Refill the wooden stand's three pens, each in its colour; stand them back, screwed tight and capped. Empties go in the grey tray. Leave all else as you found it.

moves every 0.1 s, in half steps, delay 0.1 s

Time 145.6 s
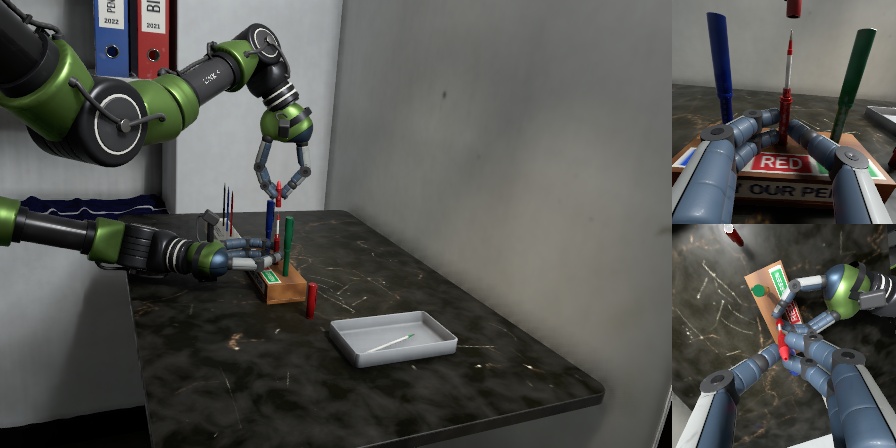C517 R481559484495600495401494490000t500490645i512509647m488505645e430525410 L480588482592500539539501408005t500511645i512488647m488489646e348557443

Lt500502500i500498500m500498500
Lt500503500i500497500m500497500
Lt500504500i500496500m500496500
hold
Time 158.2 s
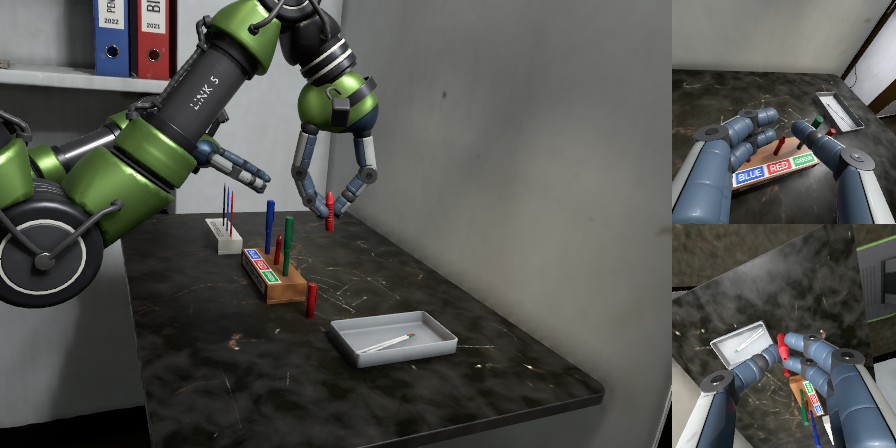C517 R502542404500600500401500489000t500490645i512509647m488505645e434548369 L469558488592538499504486401014t500516646i512485647m488485646e361558447

L403574598527456460500
L408576600526456462500
L411576597524458463500
L422566585521464468500
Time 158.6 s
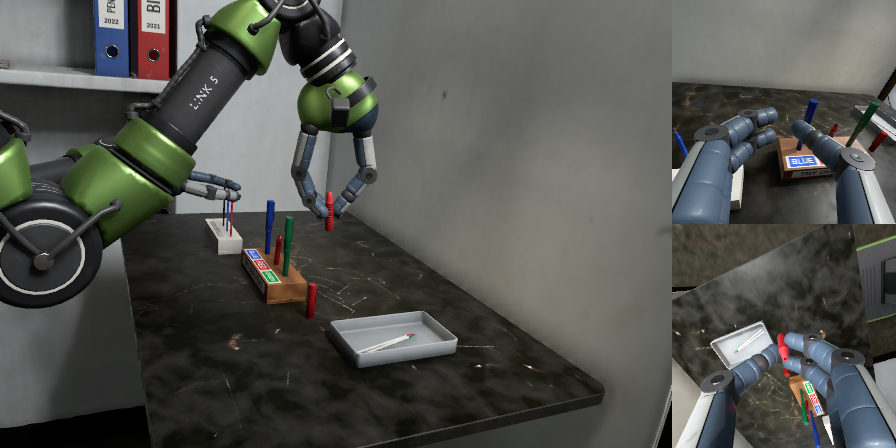C517 R502542404500600500401500489000t500490645i512509647m488505645e434548369 L455568504596516523524496403014t500516646i512485647m488485646e354556434

L436554569517470476500
L458534545512480484500
hold
hold
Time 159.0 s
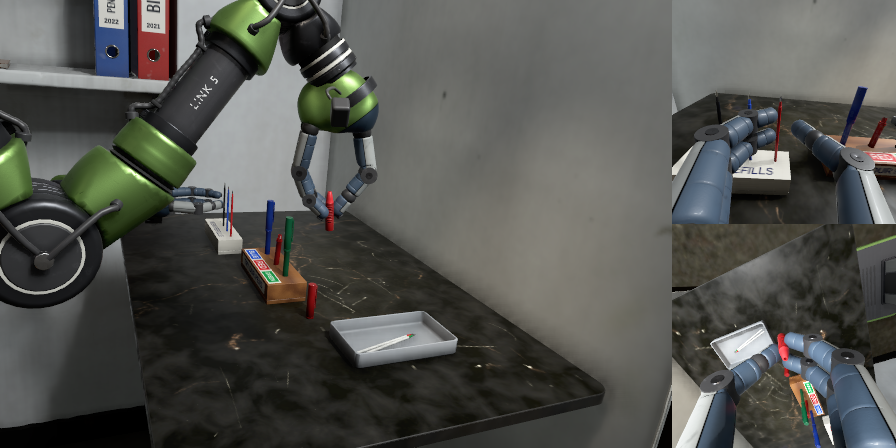C517 R502542404500600500401500489000t500490645i512509647m488505645e434548369 L446576515593501537537500407014t500516646i512485647m488485646e357556432

hold
L497500499500498500500
L497500499
L500500500
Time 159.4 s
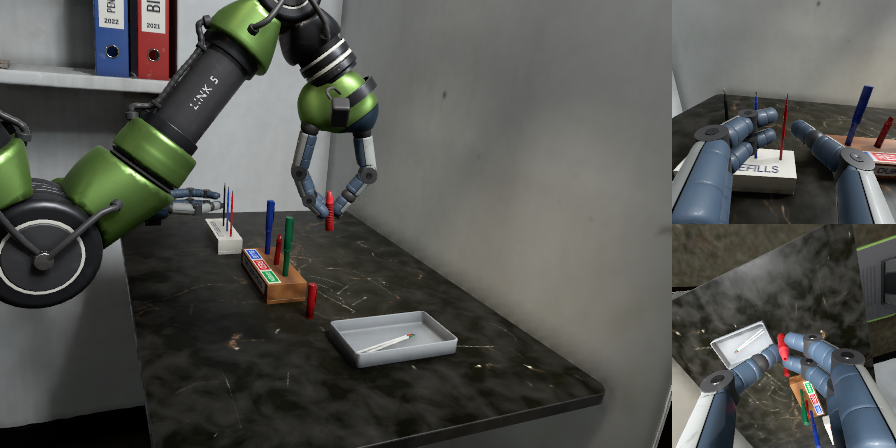C517 R502542404500600500401500489000t500490645i512509647m488505645e434548369 L446576515592500539539500408014t500516646i512485647m488485646e357556431

L516498505
L535498510500498500500
L542498514
L540498515
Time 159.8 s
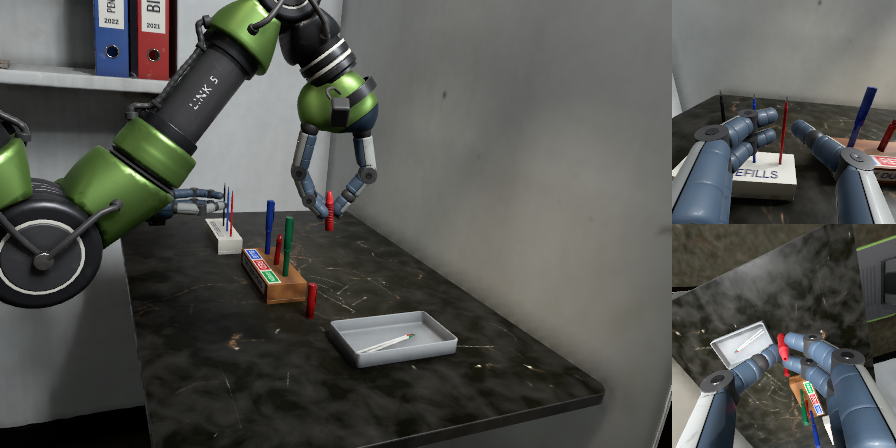C517 R502542404500600500401500489000t500490645i512509647m488505645e434548369 L449576516592500539539500408014t500516646i512485647m488485646e357556433

L526498511
hold
hold
hold
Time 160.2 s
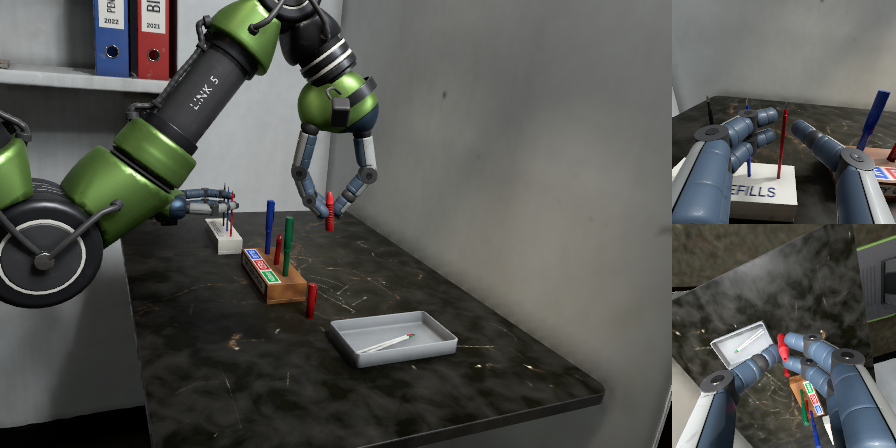C517 R502542404500600500401500489000t500490645i512509647m488505645e434548369 L453576518592500540540500408014t500516646i512485647m488485646e357557436

Lt500495500i500504500m500503500
Li500505500m500504500
Li500505500m500504500
Lt500498499i500501500m500501500
Lt500498499i500501500m500501500
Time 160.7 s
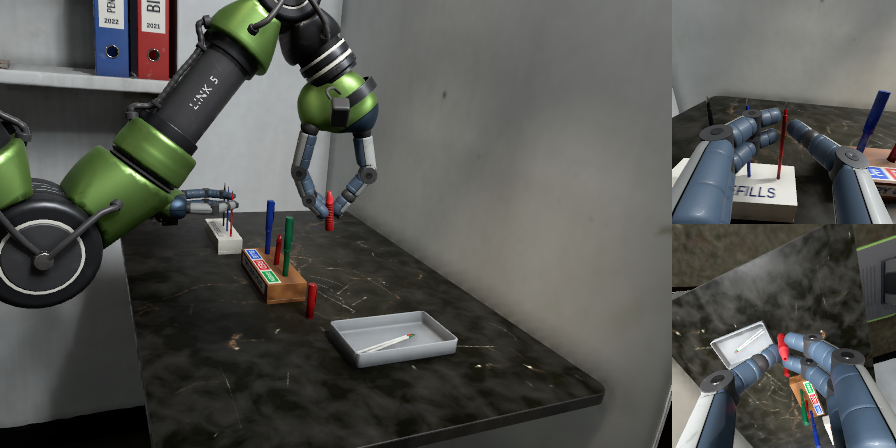C517 R502542404500600500401500489000t500490645i512509647m488505645e434548369 L453576518592500540540500408006t500512646i512489647m488488646e357557436

Lt500499500i500501500m500502500
Lt500497500i500504500m500504500
Lt500496500i500505500m500504500
Lt500501500i500505500m500505500
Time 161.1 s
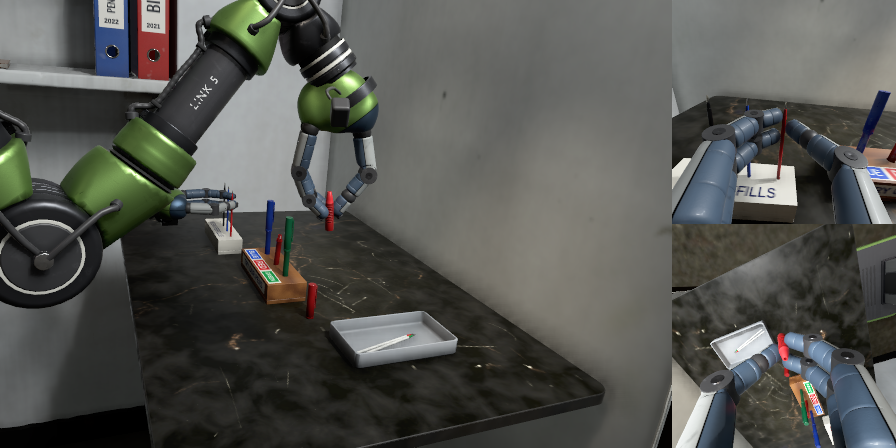C517 R502542404500600500401500489000t500490645i512509647m488505645e434548369 L453576518592500540540500408003t500510645i512490647m488490646e357557436

Lt500499499i500502499m500501499
Lt500498499i500501499m500500499
hold
hold
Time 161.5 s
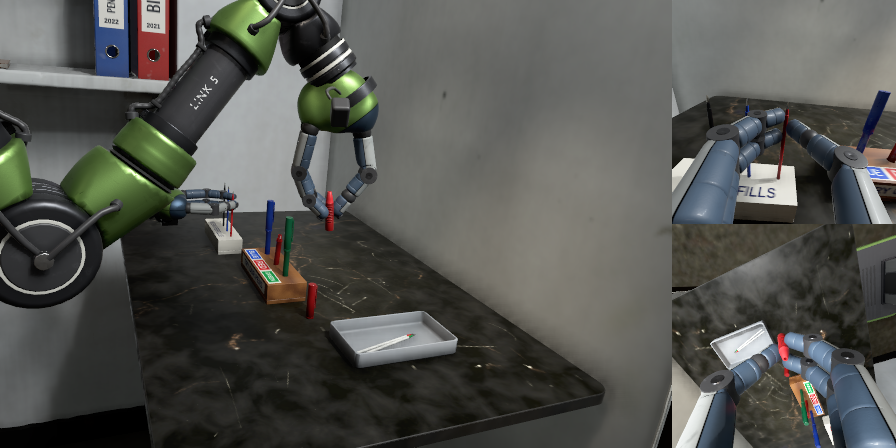C517 R502542404500600500401500489000t500490645i512509647m488505645e434548369 L453576518592500540540500408002t500510646i512492647m488491646e357557436

L497492499t500497499i500502499m500501500
L497486499t500496498m500502499
L497478499i500503498m500503499
L499476498
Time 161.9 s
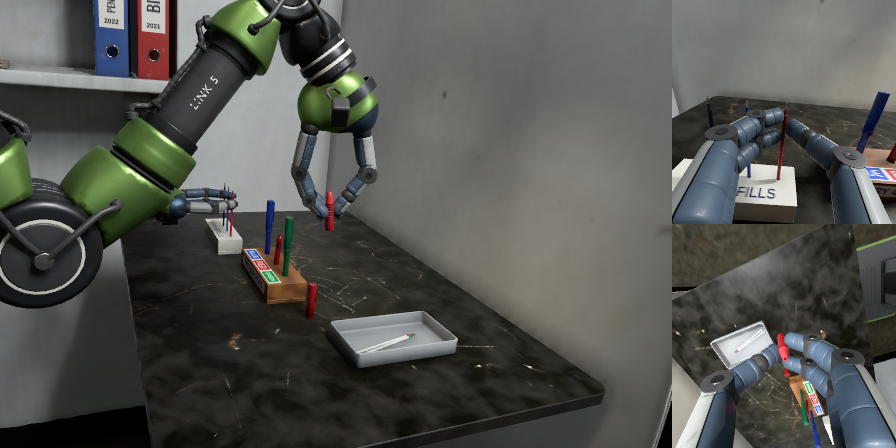C517 R502542404500600500401500489000t500490645i512509647m488505645e434548369 L453575518592500540540500408001t500509645i512491647m488491646e357557436

L499480498
hold
hold
hold
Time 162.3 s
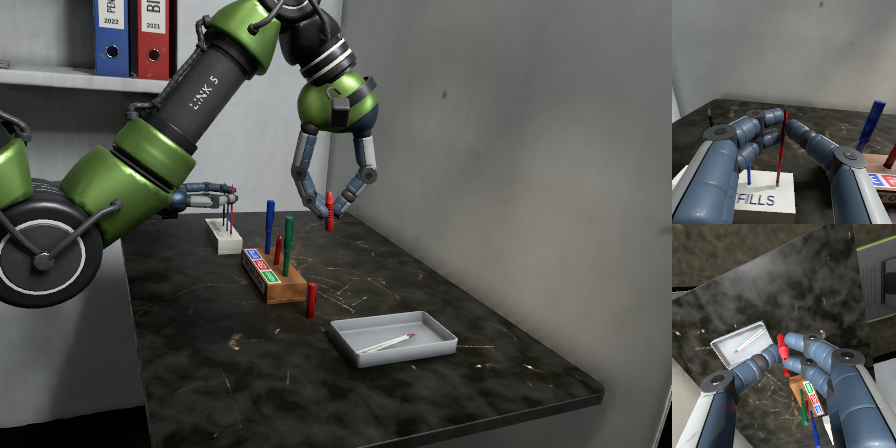C517 R502542404500600500401500489000t500490645i512509647m488505645e434548369 L453572518592500540540500408001t500509645i512491646m488491646e357557436

hold
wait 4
L501472496
L505446490499502504500
L526424462493508519500
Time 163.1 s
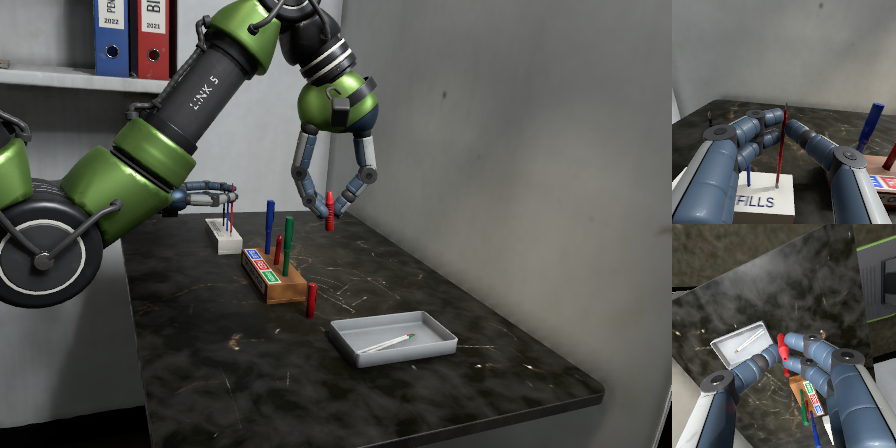C517 R502542404500600500401500489000t500490645i512509647m488505645e434548369 L453571518592500540540500408001t500509645i512491646m488491646e357557436

L547418435487514533500
L566418410483520545500
L576420401481522552500
L585424398481520554500
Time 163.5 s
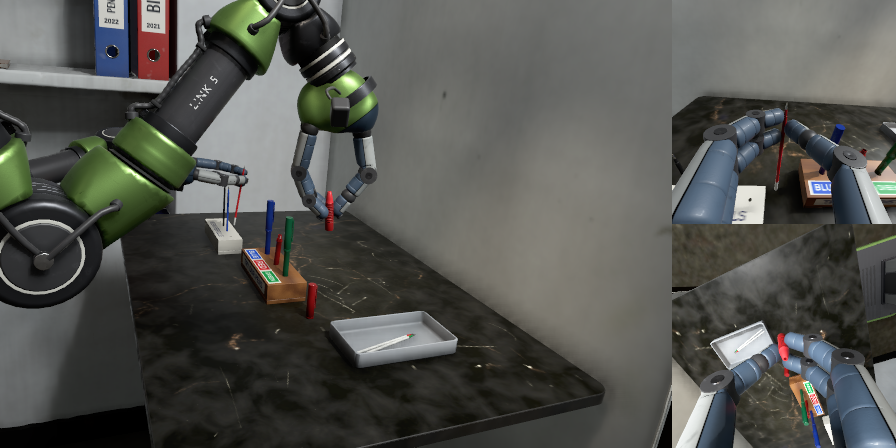C517 R502542404500600500401500489000t500490645i512509647m488505645e434548369 L460559508593519532533501405001t500509645i512492646m488491646e354556435

L593432401481516552500
L608450409485500538500
L618466421489484524500
L615488438495476512500
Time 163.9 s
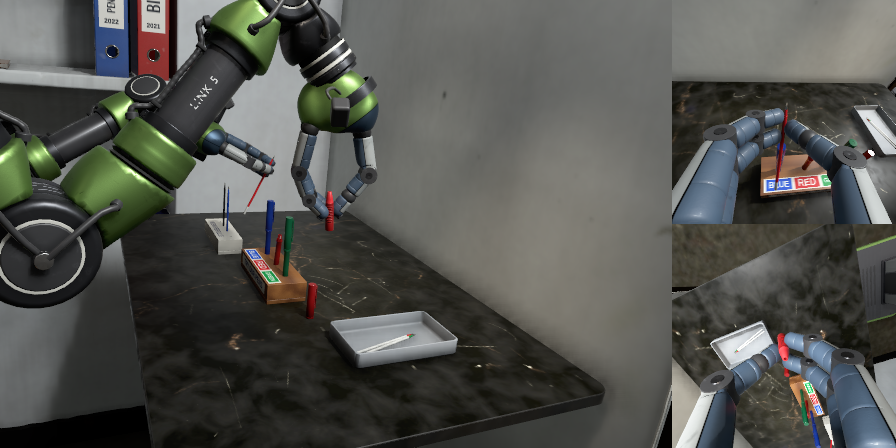C517 R502542404500600500401500489000t500490645i512509647m488505645e434548369 L477550491585546525528500404001t500509645i512492646m488491646e360558448

L602504457497478505500
L580522481498484501500
L560532498
L535530504
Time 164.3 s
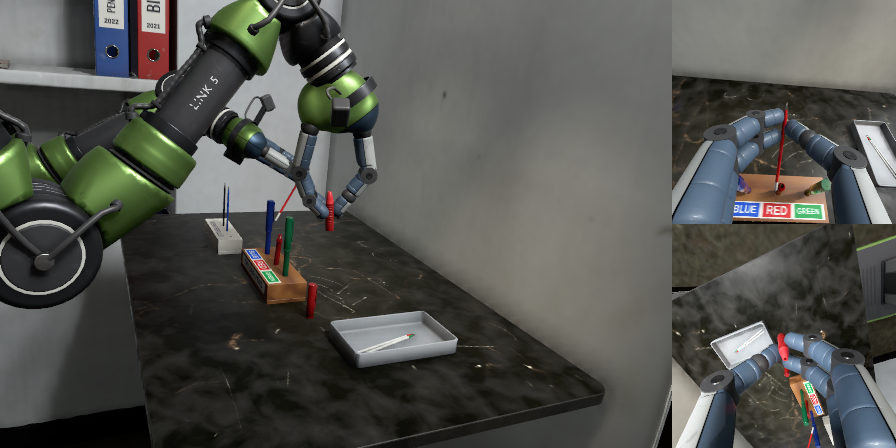C517 R502542404500600500401500489000t500490645i512509647m488505645e434548369 L491551486581549533538500407001t500509645i512492646m488491646e366558451

hold
L504508501
hold
hold
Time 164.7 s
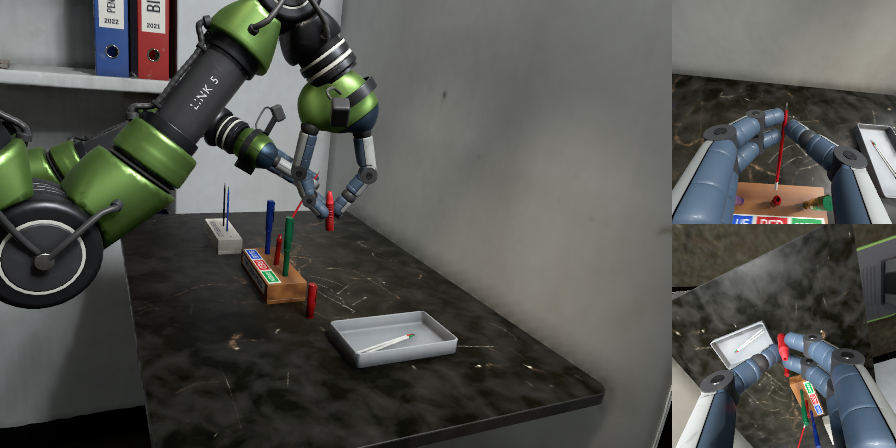C517 R502542404500600500401500489000t500490645i512509647m488505645e434548369 L494554487581548534539499408001t500509645i512492646m488491646e368558452

hold
L494488494501502504500
L492480488502502506500
L499488490502502506500
L510504497
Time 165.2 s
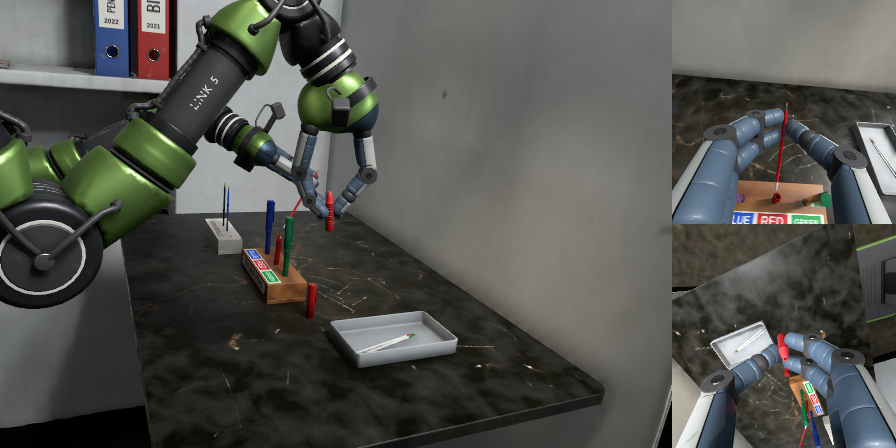C517 R502542404500600500401500489000t500490645i512509647m488505645e434548369 L493553486580550533538501408001t500509645i512492646m488491646e368558452

L513514502
hold
hold
hold
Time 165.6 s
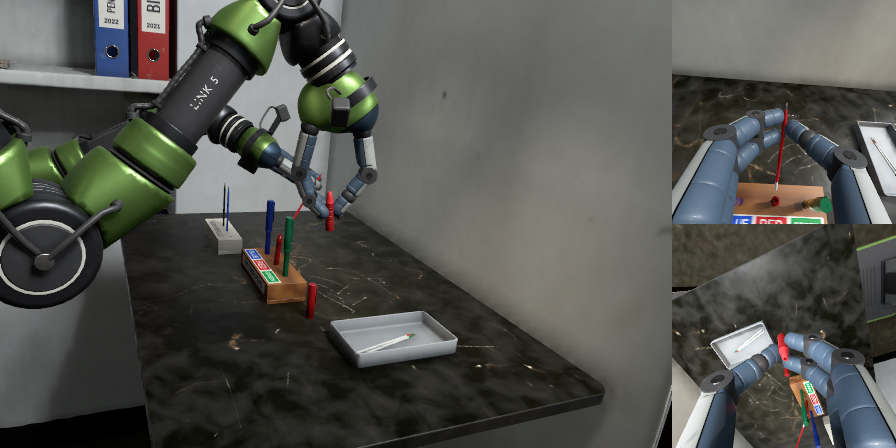C517 R502542404500600500401500489000t500490645i512509647m488505645e434548369 L495554486580550533538501407001t500509645i512492646m488491646e370558453

hold
L492502494501500504500
L484504490500500506500
L481506487
L484506490
